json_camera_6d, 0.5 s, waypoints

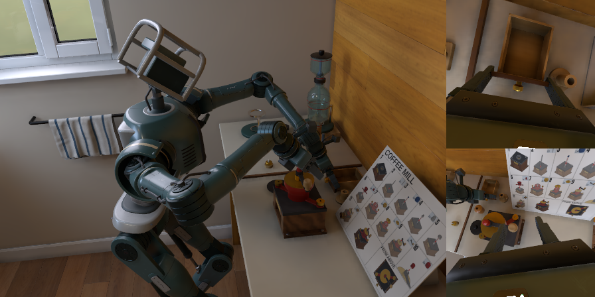R 254 61 1167, 61 49 62, 47 41 -78, 60. L 417 108 1555, 51 72 47, 9 50 -86, 106. Base. Camera 933, -6 -86 -50
{"right": {"position": [0.254, 0.061, 1.167], "rotation": [0.636, -0.771, -0.026, 0.467, 0.411, -0.783], "gripper": 0.060}, "left": {"position": [0.417, 0.108, 1.555], "rotation": [0.853, -0.487, -0.190, 0.091, 0.495, -0.864], "gripper": 0.106}, "base": [0.000, 0.000, 0.000]}

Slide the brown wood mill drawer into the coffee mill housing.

{"right": {"position": [0.254, 0.061, 1.167], "rotation": [0.636, -0.771, -0.026, 0.467, 0.411, -0.783], "gripper": 0.060}, "left": {"position": [0.416, 0.097, 1.549], "rotation": [0.852, -0.487, -0.189, 0.091, 0.495, -0.864], "gripper": 0.095}, "base": [0.000, 0.000, 0.000]}
